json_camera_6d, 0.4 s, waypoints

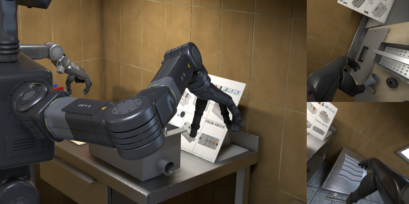R 152 70 1317, -1 96 29, 87 -13 47, 96, tips 15 -12 123, 21 106 124, 4 106 125, -13 107 122, -28 104 102. L -324 -46 2189, -11 81 58, -95 8 -29, 49, tips 14 -15 124, 23 -79 125, 6 -79 125, -10 -40 66, -21 -39 59. Base. Camera 723, 1 -96 -29
{"right": {"position": [0.152, 0.070, 1.317], "rotation": [-0.490, -0.256, 0.833, 0.872, -0.134, 0.471], "gripper": 0.096, "thumb": [0.015, -0.012, 0.123], "index": [0.021, 0.106, 0.124], "middle": [0.004, 0.106, 0.125], "ring": [-0.013, 0.107, 0.122], "little": [-0.028, 0.104, 0.102]}, "left": {"position": [-0.324, -0.046, 2.189], "rotation": [0.276, 0.585, -0.762, -0.955, 0.077, -0.287], "gripper": 0.049, "thumb": [0.014, -0.015, 0.124], "index": [0.023, -0.079, 0.125], "middle": [0.006, -0.079, 0.125], "ring": [-0.010, -0.040, 0.066], "little": [-0.021, -0.039, 0.059]}, "base": [0.000, 0.000, 0.000]}

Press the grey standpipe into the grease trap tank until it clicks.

{"right": {"position": [0.152, 0.070, 1.318], "rotation": [-0.490, -0.256, 0.833, 0.872, -0.133, 0.472], "gripper": 0.096, "thumb": [0.015, -0.012, 0.123], "index": [0.021, 0.106, 0.124], "middle": [0.004, 0.106, 0.125], "ring": [-0.013, 0.107, 0.122], "little": [-0.028, 0.104, 0.102]}, "left": {"position": [-0.325, 0.011, 2.209], "rotation": [0.277, 0.586, -0.761, -0.955, 0.078, -0.288], "gripper": 0.052, "thumb": [0.015, -0.014, 0.124], "index": [0.023, -0.080, 0.125], "middle": [0.006, -0.081, 0.125], "ring": [-0.010, -0.040, 0.066], "little": [-0.021, -0.039, 0.059]}, "base": [0.000, 0.000, 0.000]}
